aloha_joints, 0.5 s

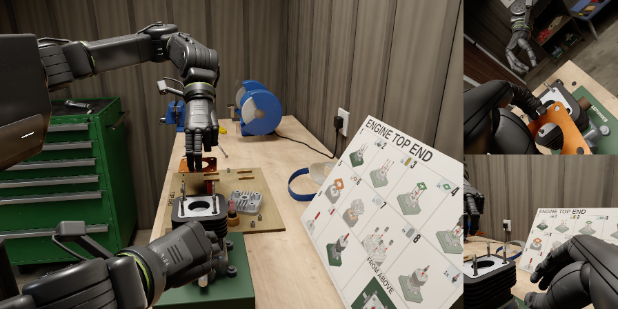R joints 35 55 -47 106 118 -35 -15, 482 -98 175, -18 76 -63, 79 49 36, 11, tips 13 27 105, 18 51 105, 3 51 105, -10 52 102, -23 53 92. L joints 104 57 -106 119 108 -47 -19, 437 114 220, -2 -1 -100, -26 97 0, 57, tips 11 -3 105, 20 -71 106, 6 -74 105, -8 -36 47, -18 -35 44. Torso joints 812. Base. Camera 625 -479 462, -18 92 -35, 98 18 -4
[1.814, 0.990, -1.844, 2.077, 1.877, -0.826, -0.335, 0.70, 0.011, -0.003, 0.105, 0.020, -0.071, 0.106, 0.006, -0.074, 0.105, -0.008, -0.036, 0.047, -0.018, -0.035, 0.044, 0.614, 0.954, -0.816, 1.852, 2.064, -0.619, -0.260, 0.13, 0.013, 0.027, 0.105, 0.018, 0.051, 0.105, 0.003, 0.051, 0.105, -0.010, 0.052, 0.102, -0.023, 0.053, 0.092, 0.812, 0.000, 0.000, 0.000]

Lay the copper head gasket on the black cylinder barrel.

[1.810, 0.747, -1.857, 1.977, 1.806, -0.739, -0.169, 0.52, 0.013, -0.026, 0.104, 0.019, -0.060, 0.105, 0.005, -0.063, 0.104, -0.008, -0.036, 0.048, -0.017, -0.035, 0.044, 0.613, 0.954, -0.817, 1.854, 2.062, -0.617, -0.259, 0.13, 0.013, 0.027, 0.105, 0.018, 0.051, 0.106, 0.003, 0.051, 0.105, -0.010, 0.051, 0.102, -0.023, 0.054, 0.092, 0.812, 0.000, 0.000, 0.000]
